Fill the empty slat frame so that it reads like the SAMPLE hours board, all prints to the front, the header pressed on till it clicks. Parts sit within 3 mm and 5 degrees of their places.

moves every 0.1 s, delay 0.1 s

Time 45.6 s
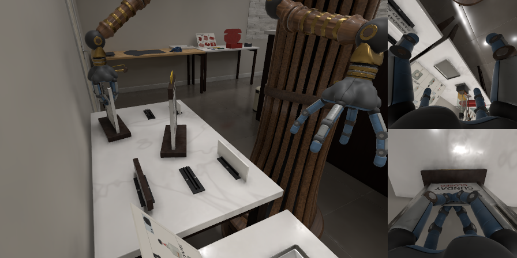C528 R391587495500600500476500403005t500489678i511499677m498513677r488502678e463455541 L597574376481597483578525557195t500610679i610500679m500390679r390500679e584483486

R502499500t498513492i484506490m504481488r523494485
R502501500t500501500i499500500m500499500r501500500
Rt500499500i501500500m500501500r499500500
Rt500499500i502501500m500501500r499499500
Rt500498499i502501499m501501499r499499499
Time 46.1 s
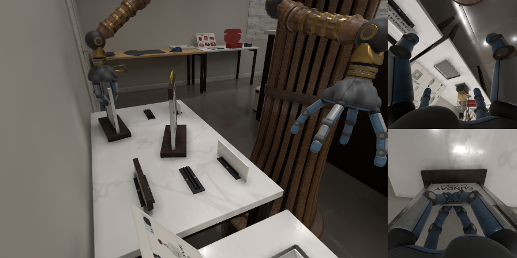C528 R392587495500600500476500403010t500486679i513498677m498516678r485503679e463456541 L597574376481597483578525557195t500610679i610500679m500390679r390500679e584483485

R501500500t500498499i502501499m501502499r498499499
Rt500496499i504501500m501503499r497499499
Rm501504499r496499499
R502493500t500494500i507501501m501506500r494498500
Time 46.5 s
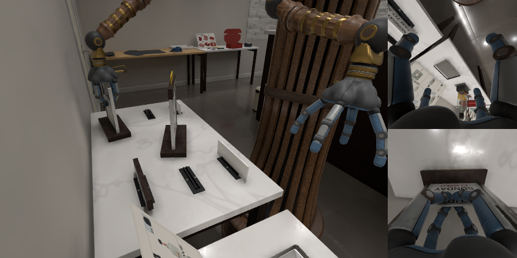C528 R391588495500600500476500403015t500483678i516499677m498517677r483503678e463456541 L597574376481597483578525557195t500610679i610500679m500390679r390500679e584483485

R502485500t500491501i509501501m501509501r491498501e495491501
R503475500i508501502m501507502
R505464499500500501500
R509457496500501504500i503500501
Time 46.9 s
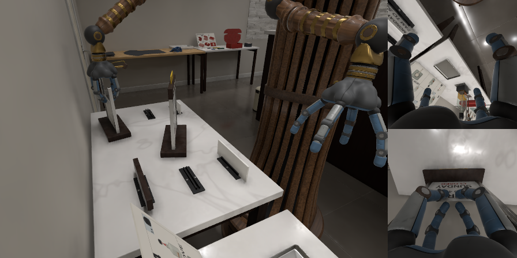C528 R392578494499600500476500403032t500474678i525500678m500526678r474501678e462448546 L597574376481597483578525557195t500610679i610500679m500390679r390500679e584483486

R517457493499501508500e501462527
R524460489499500510500
R530462487498500512500
R534465485497501514500
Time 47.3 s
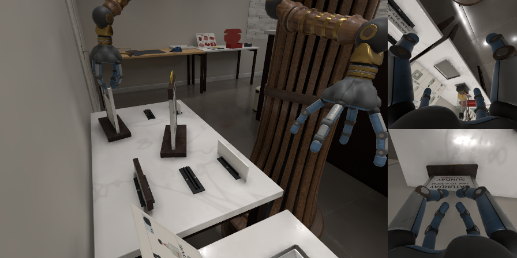C528 R399562491486599499475496403033t500474679i526500679m500526679r474500678e463434556 L597574376481597483578525557195t500610679i610500679m500390679r390500679e584483485

R537467483497501513500
R540468481497500511500
R541470480497500507500
R542474479497501502500e505493509
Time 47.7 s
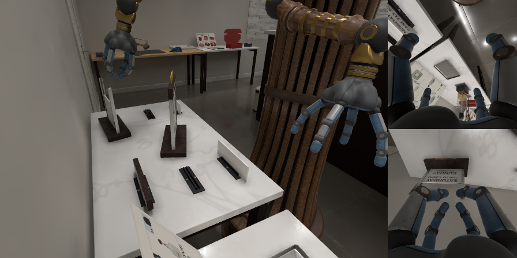C528 R416546482467594495476486404033t500474679i526500679m500526679r474500678e469424569 L597574376481597483578525557195t500610679i610500679m500390679r390500679e584483485

R543477478497501499500e501493502
R543479477498500498500
R545481477498500497500
R546484477498500497500
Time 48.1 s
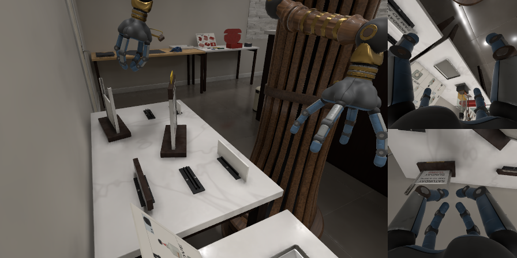C528 R435537472469595491475483405033t500474679i526500679m500526679r474500678e469422570 L597574376481597483578525557195t500610679i610500679m500390679r390500679e584483485

R547487477498500497500e495505491
R547490477498501497500e493506489
R548493476498501497500
R548495475498500497500
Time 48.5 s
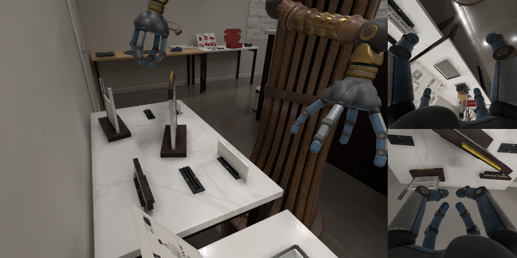C528 R455533462472595488473481406033t500474679i526500679m500526679r474500678e467426566 L597574376481597483578525557195t500610679i610500679m500390679r390500679e584483486

R548498475497500497500
R548501476497500497500e493522482
R549504477498500497500
R549506476498500497500
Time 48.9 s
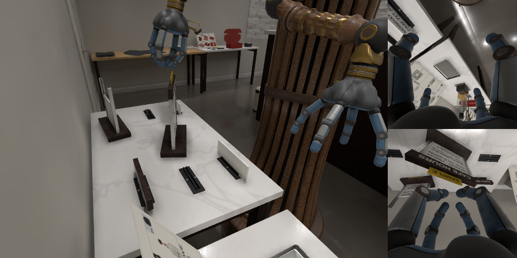C528 R476533451476596485472478407033t500474679i526500679m500526679r474500678e463436557 L597574376481597483578525557195t500610679i610500679m500390679r390500679e584483486

R548509476497501496500
R547512476497501496500
R546515477497500497500e499534470
R545517478497500497500
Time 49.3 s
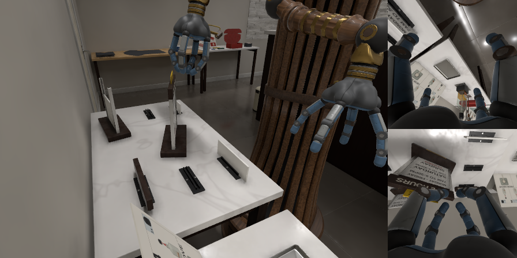C528 R496539441481596481470476408033t500474679i526500679m500526679r474500678e463452544 L597574376481597483578525557195t500610679i610500679m500390679r390500679e584483486

R544520478498500496500
R543523478498500496500
R542526480498500497500
R541528481498500497500
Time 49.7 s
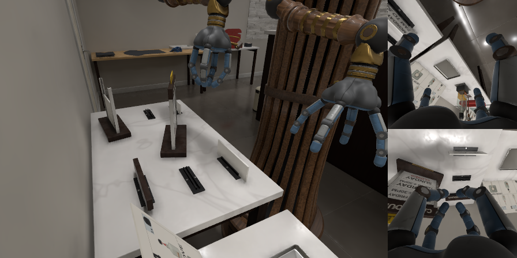C528 R515549431486597478468475409033t500474679i526500679m500526679r474500678e466469531 L597574376481597483578525557195t500610679i610500679m500390679r390500679e584483486

R539531482498500497500
R535534483498500497500
R531536485498500497500e516526484
R526535488498500497500e514521488
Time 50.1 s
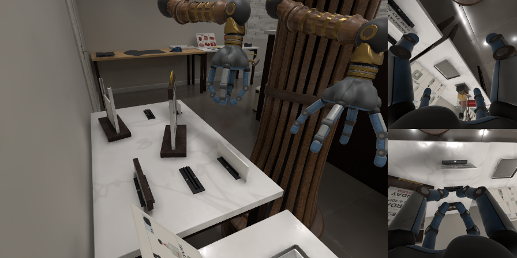C528 R528562424490597476467474409033t500474679i526500679m500526679r474500678e472481524 L597574376481597483578525557195t500610679i610500679m500390679r390500679e584483486

R518531492497500498500e512515495
R512526496497500499500
R507519498497500500500
R503512499
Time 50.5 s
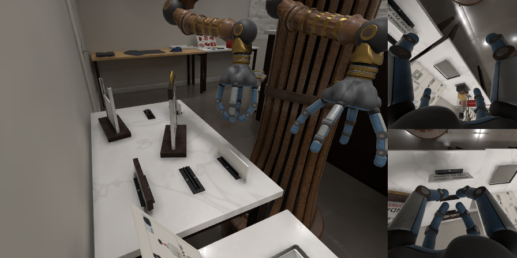C528 R535576421492596473466472410033t500474679i526500679m500526679r474500678e479489520 L597574376481597483578525557195t500610679i610500679m500390679r390500679e584483486

R502506500
hold
hold
hold
hold
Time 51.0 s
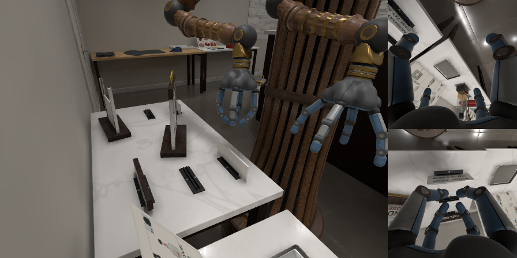C528 R536578421492596472466471410033t500474679i526500679m500526679r474500678e479490520 L597574376481597483578525557195t500610679i610500679m500390679r390500679e584483486

hold
R501500501
hold
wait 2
R501507497501500499500
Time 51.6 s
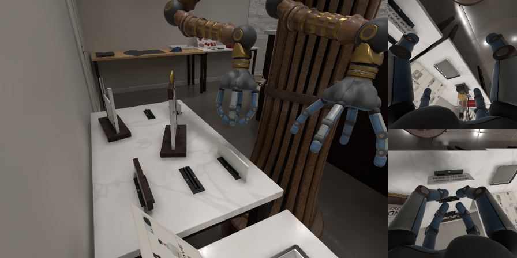C528 R535578421492596472466471410033t500474679i526500679m500526679r474500678e479490521 L597574376481597483578525557195t500610679i610500679m500390679r390500679e584483486

R501516493504500499500
R500526486509500498500
R500534482514500496500
R501539484515500495500
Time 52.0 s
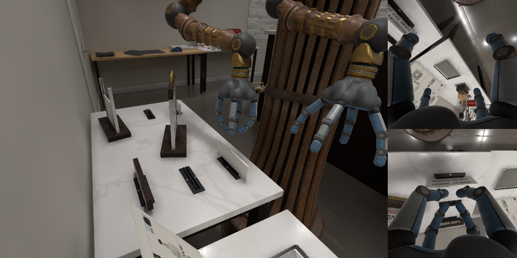C528 R535589416496599485465484408033t500474679i526500679m500526679r474500678e482494510 L597574376481597483578525557195t500610679i610500679m500390679r390500679e584483486

R501541488514500496500
R501537494509500498500
R501531499504500499500
R501523501
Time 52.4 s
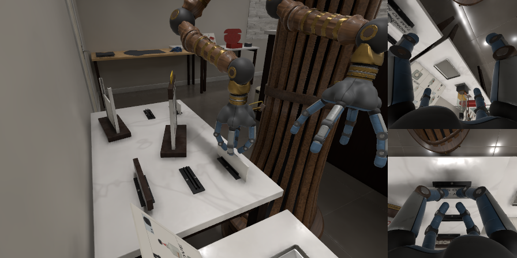C528 R535606413500600500465500406033t500474679i526500679m500526679r474500678e489500499 L597574376481597483578525557195t500610679i610500679m500390679r390500679e584482486

R501515501500500500500
R501507501
hold
hold
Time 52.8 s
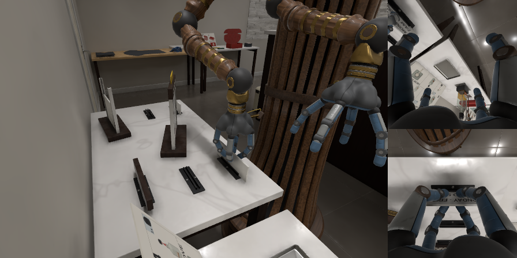C528 R535610414500600500465500406033t500474679i526500679m500526679r474500678e490501499 L597574376481597483578525557195t500610679i610500679m500390679r390500679e584482486

hold
R502499500t500502500i497500500m500498500r502500500
Rt500504500i495500500m500496500r504500500
Rt500504500
Rt500504500i495500500m500495500r504500500
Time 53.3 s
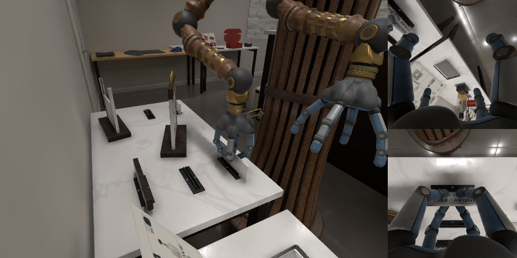C528 R535610413500600500465500406028t500476679i524500679m500524679r476500679e490501499 L597574376481597483578525557195t500610679i610500679m500390679r390500679e584482486

Rt500504500i495500500m500495500r504500500
Rt500504500i495500500m500495500r504500500
Rt500504500i495500500m500495500r505500500
Rt500504500i494500500m500495500r505500500
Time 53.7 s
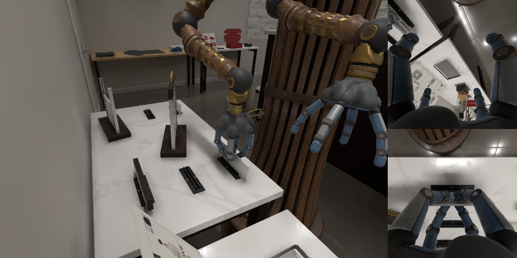C528 R535610413500600500465500406019t500481679i519500679m500519679r480500679e490501499 L597574376481597483578525557195t500610679i610500679m500390679r390500679e584482486

Rt500504500i494500500m500495500r505500500
Rt500504500i499500499m500499499r505500500
Rt500504497i492501495m501492495r507499496
Rt500514491i477501485m501477485r521499486
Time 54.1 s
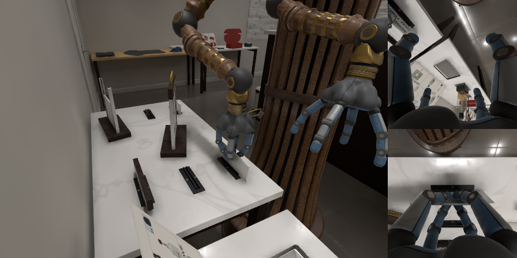C528 R535610413500600500465500406012t500485679i515499680m499516679r484501680e490501499 L597574376481597483578525557195t500610679i610500679m500390679r390500679e584482486

Rt500522484i465501474m501465475r533499474
Rt500524483i464502472m502464473r535498473
R501497500i466503473r533497474
R501490500i466504474m503466475r533497475
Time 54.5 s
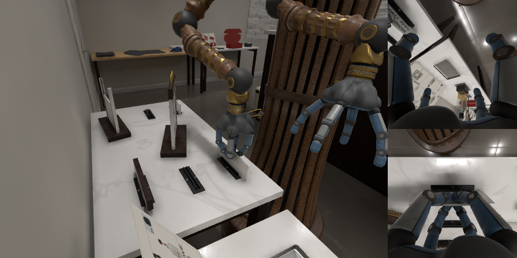C528 R535610413500600500465500406005t500487677i511498677m498512677r488502677e490501499 L597574376481597483578525557195t500610679i610500679m500390679r390500679e584482486

R501481500e491493500
R501469501498500501500m503467475e486489505
R500458503495500502500e484486513
R497451506490499503500
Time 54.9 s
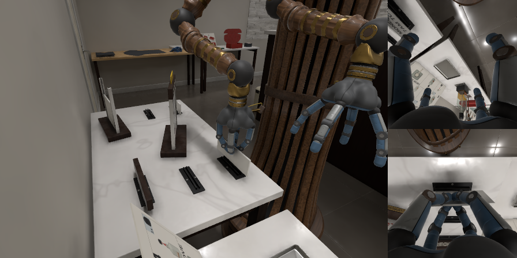C528 R535600414499600497465497406005t500487677i511497677m498512677r488502677e485497502 L597574376481597483578525557195t500610679i610500679m500390679r390500679e584483486

R494448508486499505500i467505474r533496474
R492447512487500506500
R489448514489500505500
R486450515494499504500i467506474m504467474r533495474
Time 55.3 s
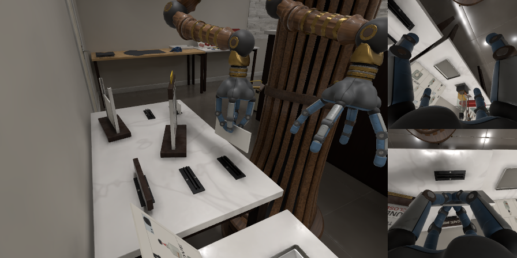C528 R532577417493597479467478408005t500487677i511497677m498512677r488502677e477488517 L597574376481597483578525557195t500610679i610500679m500390679r390500679e584483486

R484452515
R481453516501500502500e480470515
R478454519502500503500
R476456521502499503500i467507475m505467475r533494475
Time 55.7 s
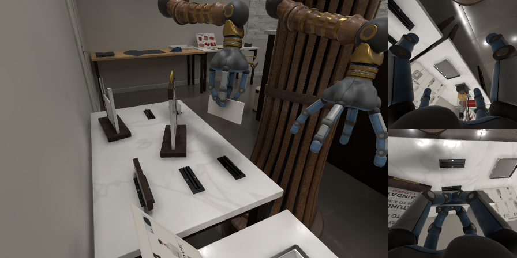C528 R525559423490596475468473409005t500487677i511497677m498512677r488502677e471479523 L597574376481597483578525557195t500610679i610500679m500390679r390500679e584483486

R475457522502499503500
R472459523502500503500
R470462524503500503500
R468464524503500504500i467508474r533493474
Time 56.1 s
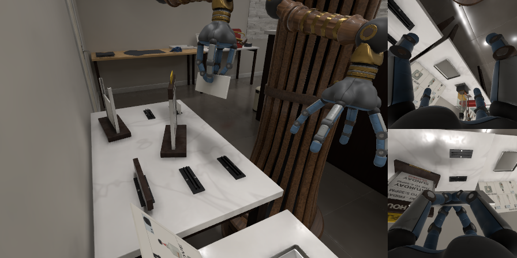C528 R513540433486596477470474408005t500487677i511498677m498512677r488502677e464464534 L597574376481597483578525557195t500610679i610500679m500390679r390500679e584483486

R467466524503499504500e493456530
R465469525503499503500e497454533
R464471526503500503500e501455535
R462473526503500503500
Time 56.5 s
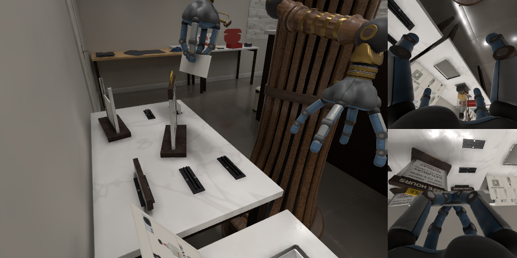C528 R495524445481596482472477407005t500487677i511498677m498512677r488501677e462441551 L597574376481597483578525557195t500610679i610500679m500390679r390500679e584483486

R460475526503500504500t499523484i467509475m506467475r533492474
R459479527503500504500
R459482527503499503500
R457485526503499503500e515465527
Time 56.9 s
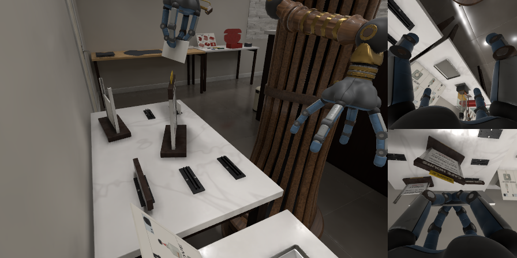C528 R477514457477596486474480406005t500487677i511498677m498512677r488501677e467425567 L597574376481597483578525557195t500610679i610500679m500390679r390500679e584483486

R456487526503500503500t499523484i467510475m507467475r533491474
R455491526503500503500
R455494525503500503500
R454497524503500504500
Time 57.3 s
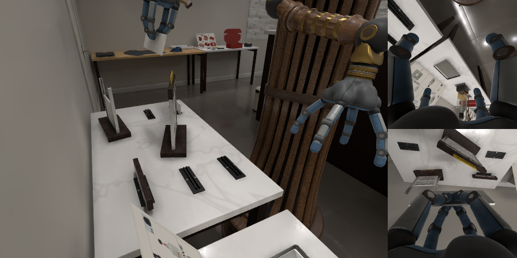C528 R456510468473596490475483405005t500487677i511498677m498512677r488501677e473414576 L597574376481597483578525557195t500610679i610500679m500390679r390500679e584483485

R454500524502499504500e510487511
R453503524502499503500t499524483i467511474r533490474
R453506523502500503500
R454510521502500503500
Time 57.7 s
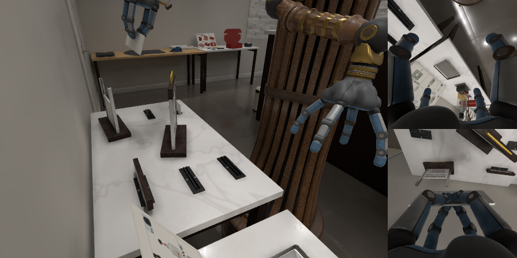C528 R435511479470595493477485404005t500487677i511498677m498512677r488501677e477410580 L597574376481597483578525557195t500610679i610500679m500390679r390500679e584483485

R455514520502500502500e498504498
R455518519503500498500
R455521517503499493500t499524484i467512475m508467475r533489474
R458525515502499489500t499524484
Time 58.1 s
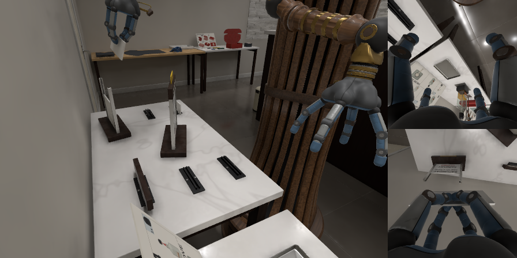C528 R414518488472596496477490403005t500487677i511498677m498512677r488501677e474413577 L597574376481597483578525557195t500610679i610500679m500390679r390500679e584482485

R460527514502500487500t499524484
R465530511502500486500t499523483i467513474r533488473
R470532509502500487500
R480530506501500491500
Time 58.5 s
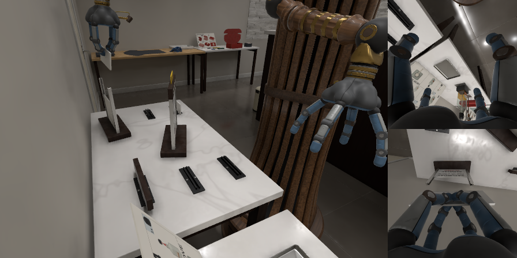C528 R399530493490599498477496403005t500487677i511498677m498512677r487501677e468420568 L597574376481597483578525557195t500610679i610500679m500390679r390500679e584482485

R489526504501500496500e489521478
R496519502501499499500
R499512501t499523483m509467474r533487473
R501505501t499523483i467514474
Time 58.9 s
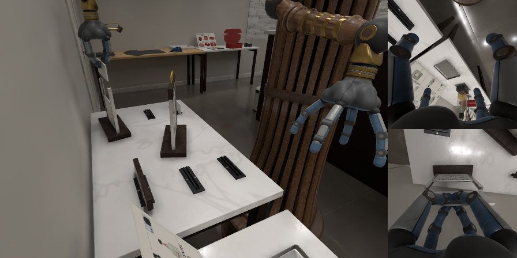C528 R392543495501600500478500403005t500487677i511498677m498512677r487501677e463430559 L597574376481597483578525557195t500610679i610500679m500390679r390500679e584483485

Rt499523483
Rt499523483
Rt499523483
Rt499523483r533486473
R502499500t499523484m510467475
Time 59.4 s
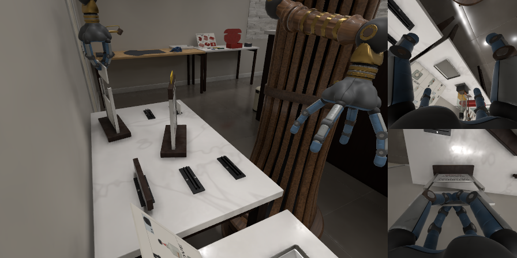C528 R392544495500600500478500403005t500487676i511498677m498512677r488501677e463431559 L597574376481597483578525557195t500610679i610500679m500390679r390500679e584483485

Rt499523484i467515474
R502499499497500497500t499523483
R502500499494500495500t499523483
R502503500495501496500t498523483
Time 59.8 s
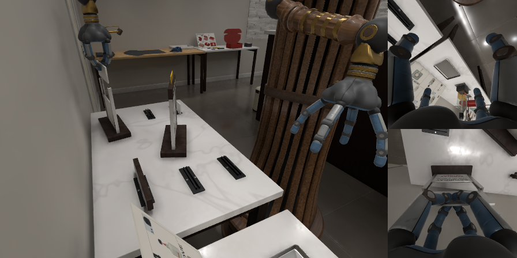C528 R392545494504600496477497403005t500487676i511498677m498512677r488501677e464433559 L597574376481597483578525557195t500610679i610500679m500390679r390500679e584483485

R502505500t498523483r533485473
R502505500t498523483
R501503500t498523483m511467474
R501502501t498524483
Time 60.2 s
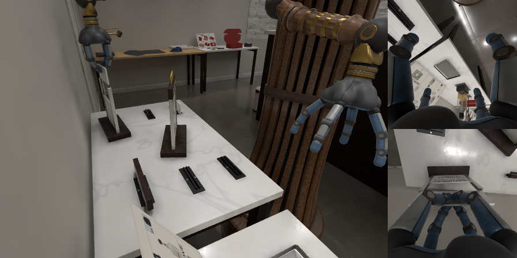C528 R392547494505600494477495403005t500487676i511498677m498512677r488501677e464436558 L597574376481597483578525557195t500610679i610500679m500390679r390500679e584483485

R500500502t498524483i467516473
R501501502501500501500t498524483
R502502501503500502500t498523483r533484473
R502503500503500502500t498523483
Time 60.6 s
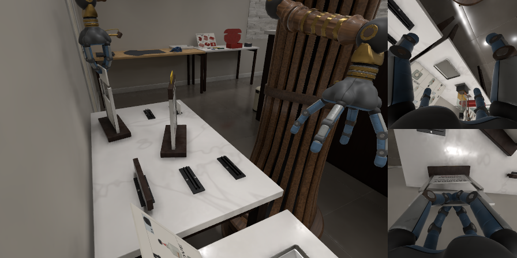C528 R392548494504600496477497403005t500488676i511498677m498512677r488501677e464436558 L597574376481597483578525557195t500610679i610500679m500390679r390500679e584483485

R502504500503500502500t498523483
R502507500t498523483e496502492
R501509501t498523483i467516473
R501506502t498523483r533483473
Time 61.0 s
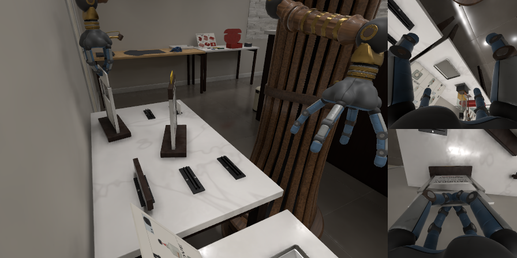C528 R393551493503600498477499403005t500488676i511499677m499513677r488502676e463436556 L597574376481597483578525557195t500610679i610500679m500390679r390500679e584483486

Rt498523484m512466474
Rt498523484
Rt498523484i467517474
Rt498523484i467517473
R501501503t498523484m512466473
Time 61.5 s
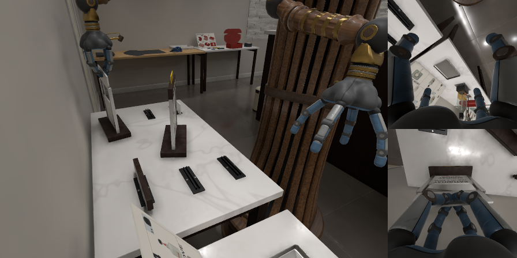C528 R393551493502600499477499403005t500488676i511499677m499513677r488502676e463436556 L597574376481597483578525557195t500610679i610500679m500390679r390500679e584483486

R502500501t498523484r533482474
R502500501499499499500t498523483r533482473
R502499500498499499500t498523483
R502499501498500499500t498523483
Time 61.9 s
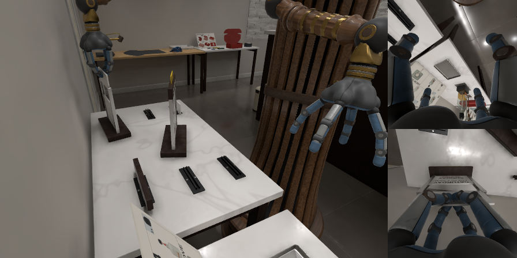C528 R392552493503600497478498403005t500488676i511499677m498512677r488501677e463437556 L596574376481597483578525557195t500610679i610500679m500390679r390500679e584483486

R502500501498500499500t498523483i467518473
R501501502497500498500t498523483
R501502502497500498500t498523483m513466473
R501502502497500498500t498523483
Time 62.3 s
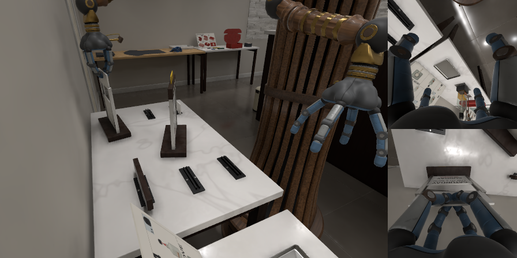C528 R392553494506600493478495403005t500488676i511499677m498512677r488501677e464439557 L597574376481597483578525557195t500610679i610500679m500390679r390500679e584483485

R501501502t498523483r533481473
R501499501499500499500t498523483
Rt498523483
R502499501t498523483i467519473
